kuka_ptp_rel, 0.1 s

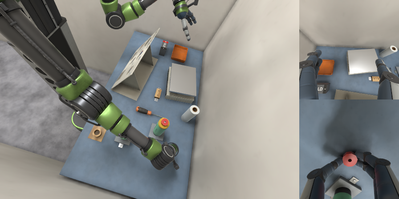R joints 15 30 39 43 -55 99, 638 -306 20, 0 0 -100, -71 -71 0, 26, tips 0 -21 144, 12 23 146, -12 21 146. L joints 26 6 122 57 -101 70, 568 309 361, 70 -2 -71, -3 -100 -1, 126, tips 0 75 145, 12 -74 147, -12 -74 147. Torso joints 789. Base. Camera 477 -429 815, -1 47 -88, 95 27 13

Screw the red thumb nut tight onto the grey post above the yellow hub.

R: PTP_REL {A1 0.06, A2 -1.53, A3 4.87, A4 -1.30, A5 -2.58, A6 2.48}
R: GRIP(11.0)
R: SET_thumb({thumb_x 0.0, thumb_y 1.0, thumb_z -0.4})
R: SET_index({index_x 0.0, index_y -1.6, index_z -1.3})
R: SET_middle({middle_x 0.0, middle_y -0.9, middle_z -0.1})
